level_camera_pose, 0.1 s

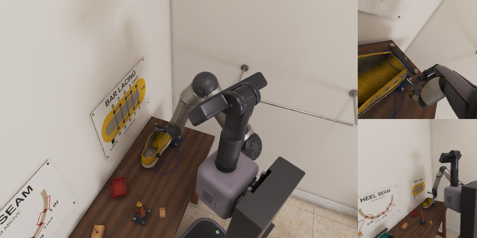R -23 995 816, -13 99 3, 31 1 95, 0, tips 15 32 91, 16 43 92, 6 38 52, -8 37 47. Base. Camera 1098, 0 73 69, 100 0 0
R494749454487599503531501595000t500500500i500500500m500500500r500500500 B500500500

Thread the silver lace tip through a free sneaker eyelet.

R494749454497600500529501596000t503514491i503487489
